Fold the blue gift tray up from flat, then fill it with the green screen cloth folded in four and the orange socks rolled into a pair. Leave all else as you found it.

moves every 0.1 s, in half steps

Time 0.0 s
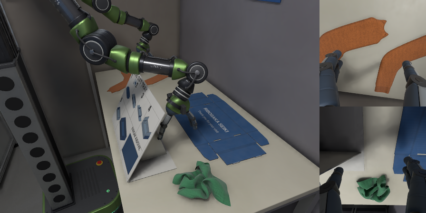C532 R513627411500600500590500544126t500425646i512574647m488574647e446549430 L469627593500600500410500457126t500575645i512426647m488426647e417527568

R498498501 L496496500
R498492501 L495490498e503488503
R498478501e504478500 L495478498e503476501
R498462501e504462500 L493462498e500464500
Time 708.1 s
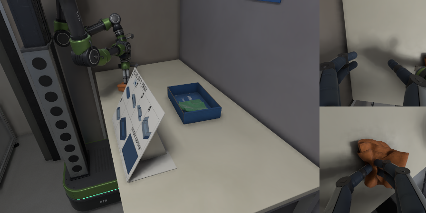C532 R441649564506589455511454412004t500490647i512510648m488513648e410577494 L441616614524593527516523404066t500542646i512459646m488459647e348574579

Ri500492499m500493499
Ri500492499m500497499
Ri500491498
Rt500507497i500495497m500495498
Rt500512495i500492496m500490497
Rt500517492i500489494m500487495
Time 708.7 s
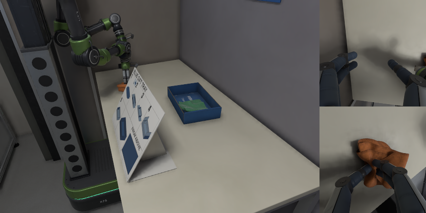C532 R441649564506589455511454412003t500489647i512507648m488511648e410577494 L441616614524593527516523404066t500542646i512459646m488459647e348574579

Rt500518492i500487494m500486495
Rt500517492
hold
hold
Rm500487494
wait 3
R498498498502500500500t500518491i500486493m500486494
R498494498506500501500t500519491
R499488494514500503500
R500482492520500502500
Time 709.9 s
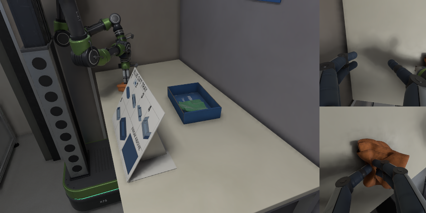C532 R441648564505590456512456411002t500490647i512507647m488511647e409577493 L441616614524593527516523404066t500542646i512459646m488459647e348574579

R500478492526500504500
R500476490528500504500
R500474490528500504500
R501476486528500504500
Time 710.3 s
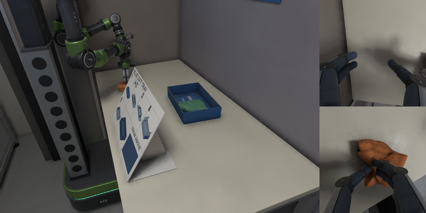C532 R441645563503595470512470405002t500490647i512507647m488510647e406578485 L441616614524593527516523404066t500542646i512459646m488459647e348574579

R501476484528500502500
R502478482526500502500
R502478480526500502500m500486494
R500480480526500504500
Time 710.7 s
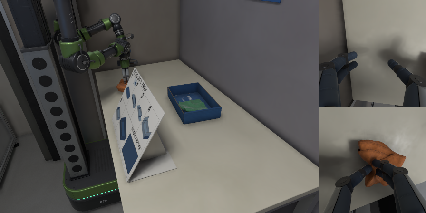C532 R442641561502599484513484402002t500490647i512507647m488510647e402577477 L441616614524593527516523404066t500542646i512459646m488459647e348574579

R501482478526500504500
R501482478526500504500
R503484478526500504500i500486494
R503484478528500504500
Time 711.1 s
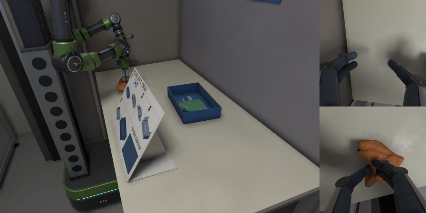C532 R442639558500600498513498401002t500490647i512507647m488510647e396576470 L441615614524593527516523404066t500542646i512459646m488459647e348574579

R503486478528500504500
R503488478530500502500
R503488478528500502500
R501490478528502504500
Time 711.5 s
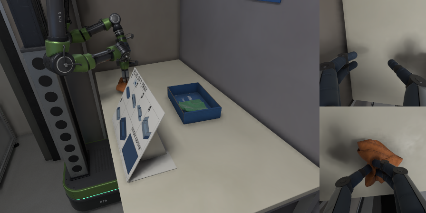C532 R442637555498599513513513402001t500490647i512507647m488510647e389574466 L441615614524593527516523404066t500542646i512459646m488459647e348574579

R502492482522502503500
R501494486516500501500
hold
hold
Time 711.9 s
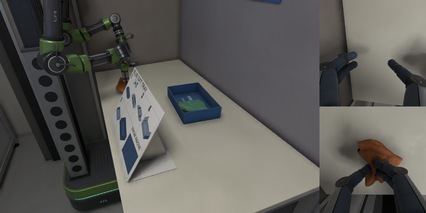C532 R443636553497597523512523404001t500490647i512507647m488510647e384573465 L441615614524593527516523404066t500542646i512459646m488459647e348574579

R498500500502500500500
hold
hold
hold
R500496498
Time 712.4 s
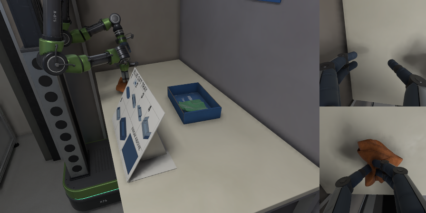C532 R443636553497597524512524404001t500490647i512507647m488510647e384573465 L441615614524593527516523404066t500542646i512459646m488459647e348574579

R502494498
R505490495
R508486493
R510482492
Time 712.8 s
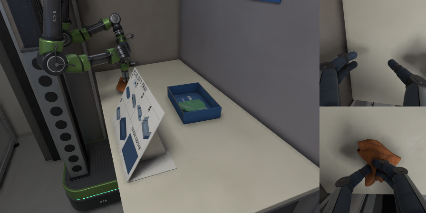C532 R443635552497597524512524404001t500490647i512507647m488510647e383573465 L441615614524593527516523404066t500542646i512459646m488459647e348574579

R512478492
R512478492
R513478495
R512478492
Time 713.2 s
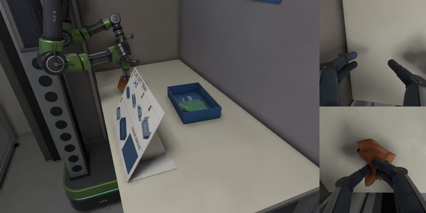C532 R445631551497597524512524404001t500490647i512507647m488510647e383573466 L441615614524593527516523404066t500542646i512459646m488459647e348574579

R511480494
R510482494
hold
R503492497
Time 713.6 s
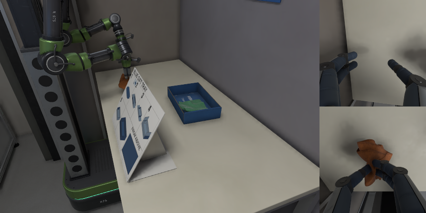C532 R447629550497597524512524404001t500490647i512507647m488510647e383573467 L441615614524593527516523404066t500542646i512459646m488459647e348574579

hold
hold
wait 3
R500496500
R502492498
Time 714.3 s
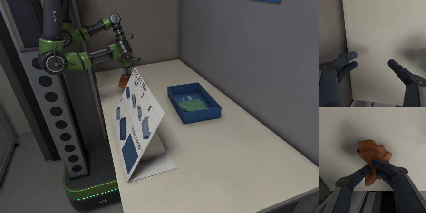C532 R447628550497597524512524404001t500490647i512507647m488510647e383573467 L441615614524593527516523404066t500542646i512459646m488459647e348574579

R509484498
R513478495502502500500
R520476494
R522476492
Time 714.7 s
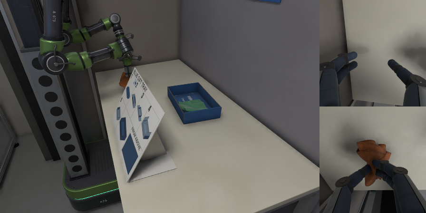C532 R449626549497597525512525404001t500490647i512507647m488510647e383573469 L441615614524593527516523404066t500542646i512459646m488459647e348574579

R524476491502502500500
R527476489
R527476489
R529478490502502500500
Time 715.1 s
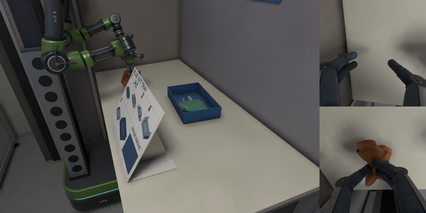C532 R453622548497597525511526404001t500490647i512507647m488510647e384574471 L441615614524593527516523404066t500542646i512459646m488459647e348574579

R529478490
R529480488
R529480488502502500500
R529480488
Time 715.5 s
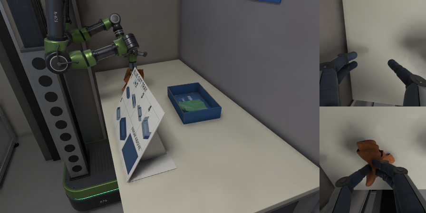C532 R458619546497596526510526404001t500490647i512507647m488510647e385575474 L441615614524593527516523404066t500542646i512459646m488459647e348574579

R529482488
R529482490
R522486492502502498500
R518488494
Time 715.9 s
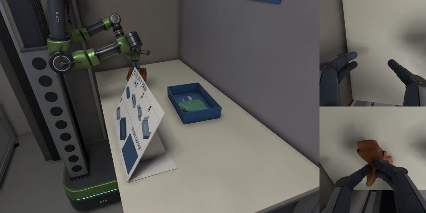C532 R462616545497596527509527404001t500490647i512507647m488510647e388576477 L441615614524593527516523404066t500542646i512459646m488459647e348574579

hold
R503496497500500500500
hold
hold
hold
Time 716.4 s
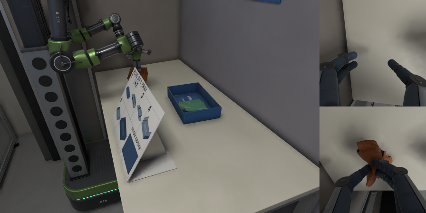C532 R464615544497596527509528404001t500490647i512507647m488510647e388576477 L441615614524593527516523404066t500542646i512459646m488459647e348574579

hold
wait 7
R498492502
R498484502
R498468502
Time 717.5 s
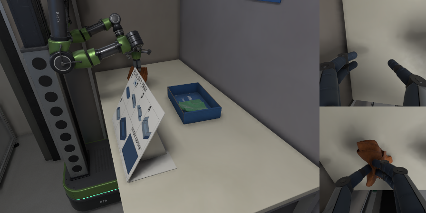C532 R463615544497596527509527404001t500490647i512507647m488510647e388576477 L441616614524593527516523404066t500542646i512459646m488459647e348574579

R497454503
R495442503
R495436505
R493432505
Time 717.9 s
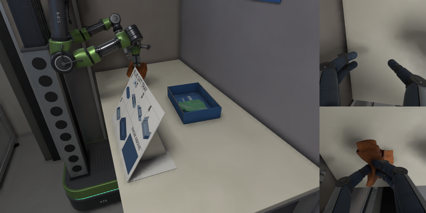C532 R463608545497596527509527404001t500490647i512507647m488510647e389576478 L441616614524593527516523404066t500542646i512459646m488459647e348574579

R495432505
R493430503
R495432503
R493432503
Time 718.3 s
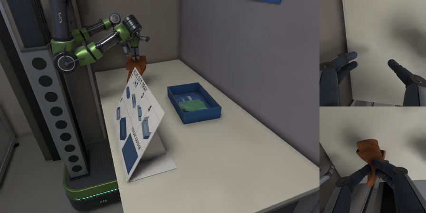C532 R462598545497596527509527404001t500490647i512507647m488510647e392576479 L441616614524593527516523404066t500542646i512459646m488459647e348574579

R495436503
R495448503
R496462501
R498478502
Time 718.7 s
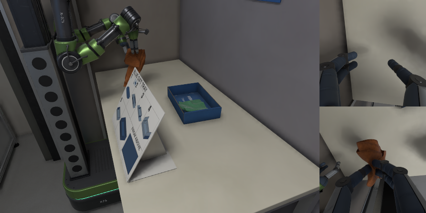C532 R462588546497596527509527404001t500490647i512507647m488510647e395577480 L441616614524593527516523404066t500542646i512459646m488459647e348574579

hold
hold
hold
hold
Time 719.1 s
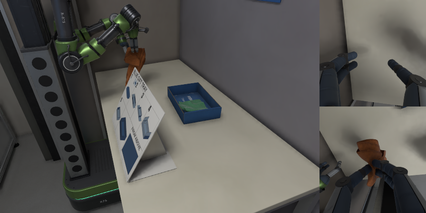C532 R462587546497596527509527404001t500490647i512507647m488510647e396577480 L441616614524593527516523404066t500542646i512459646m488459647e348574579

hold
hold
hold
hold
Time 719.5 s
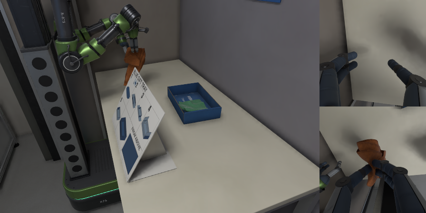C532 R462587546497596527509527404001t500490647i512507647m488510647e396577480 L441616614524593527516523404066t500542646i512459646m488459647e348574579

hold
hold
hold
hold
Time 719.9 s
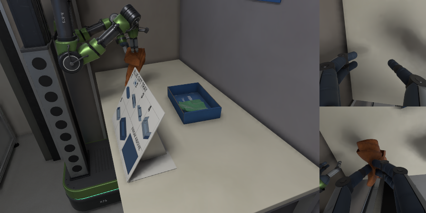C532 R462587546497596527509527404001t500490647i512507647m488510647e396577480 L441616614524593527516523404066t500542646i512459646m488459647e348574579

hold
hold
hold
hold
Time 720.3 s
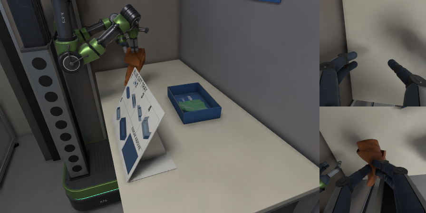C532 R462587546497596527509527404001t500490647i512507647m488510647e396577480 L441616614524593527516523404066t500542646i512459646m488459647e348574579

hold
hold
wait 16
R501498496500498498500
R504498493499496496500
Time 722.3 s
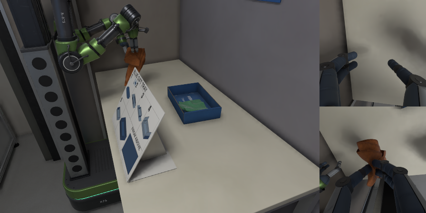C532 R462587546497596527509527404001t500490647i512507647m488510647e396577480 L441616614524593527516523404066t500542646i512459646m488459647e348574579

R511496486498492489500
R519496479496490483500
R524496474494486478500
R526494473492484478500
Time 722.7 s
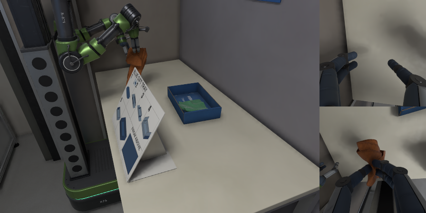C532 R465586544503597526515525404001t500490647i512507647m488510647e396577481 L441616614524593527516523404066t500542646i512459646m488459647e348574579

R527494471493484476500
R527494471493484476500
R527494471493484476500
R527494471493484476500
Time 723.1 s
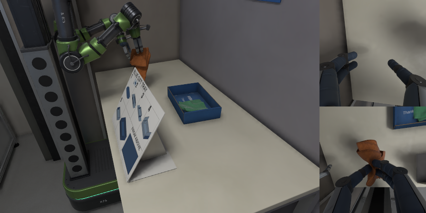C532 R469586539513597523527519405001t500490647i512507647m488510647e397577482 L441616614524593527516523404066t500542646i512459646m488459647e348574579

R527494471493484476500
R527494471493482476500
R527494469493482476500
R527494469493484476500
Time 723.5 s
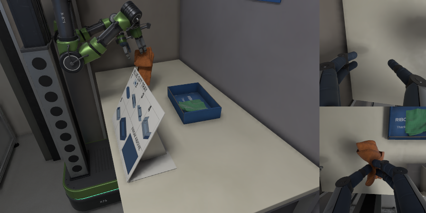C532 R474585535523595521537511408001t500490647i512507647m488510647e397577482 L441616614524593527516523404066t500542646i512459646m488459647e348574579

R527496471493484476500
R526496473492486478500
R521496478494488482500
R514496483495490487500
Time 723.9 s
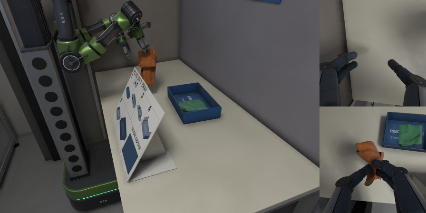C532 R478584531532593520544504410001t500490647i512507647m488510647e397577483 L441616614524593527516523404066t500542646i512459646m488459647e348574579

hold
hold
hold
hold
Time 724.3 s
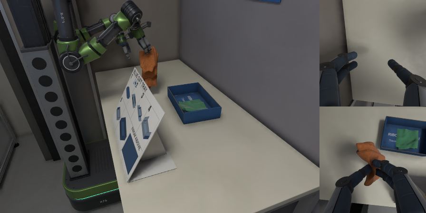C532 R480584529535592519547500412001t500490647i512507647m488510647e397577483 L441616614524593527516523404066t500542646i512459646m488459647e348574579

hold
hold
hold
hold
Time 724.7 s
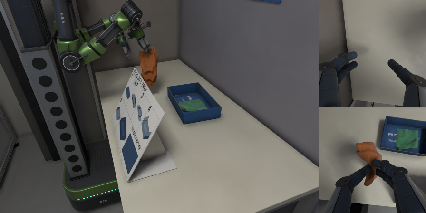C532 R479584529535592519547500412001t500490647i512507647m488510647e397577483 L441616614524593527516523404066t500542646i512459646m488459647e348574579

hold
hold
hold
hold
